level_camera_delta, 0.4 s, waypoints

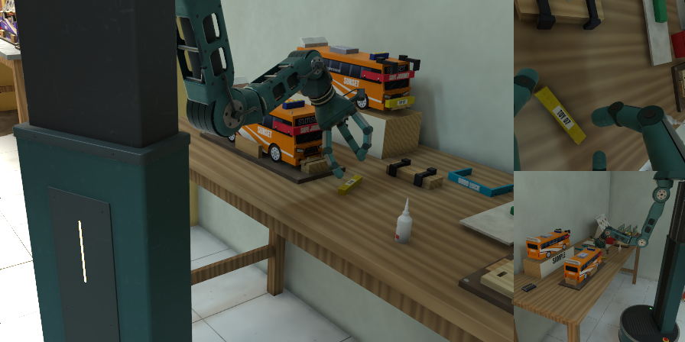R 250 398 1158, 57 74 -35, -13 -33 -93, 88, tips 0 -81 153, 0 0 140, -66 38 152. Base. Camera 481, 1 36 93, 100 -3 0

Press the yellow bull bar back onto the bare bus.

R500500500500500500507t500500500i492495495m500500500
